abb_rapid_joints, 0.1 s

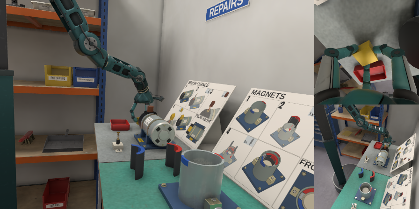R joints 25 24 48 24 -38 142, 521 -179 45, -1 0 -100, -100 4 1, 43, tips 0 -32 152, 22 13 149, -28 16 151. Torso joints 829. Base. Camera -402 -761 296, 87 47 -15, 49 -87 7
MoveAbsJ [25.4,24.5,48.2,24.3,-38.2,142.1], vmax, fine, tool0;
g_MoveTo 43.2;
Set_thumb [0.0,-32.3,151.6];
Set_index [22.2,12.8,149.5];
Set_middle [-27.5,15.9,151.4];
Set_torso [829.0];
Set_base [0.0,0.0,0.0];

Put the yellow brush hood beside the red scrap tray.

MoveAbsJ [25.6,26.9,39.2,28.9,-31.9,136.4], vmax, fine, tool0;
g_MoveTo 28.8;
Set_thumb [0.0,1.0,134.8];
Set_index [-8.8,-5.2,129.4];
Set_middle [10.5,-9.1,124.4];
Set_base [-0.1,0.0,0.0];
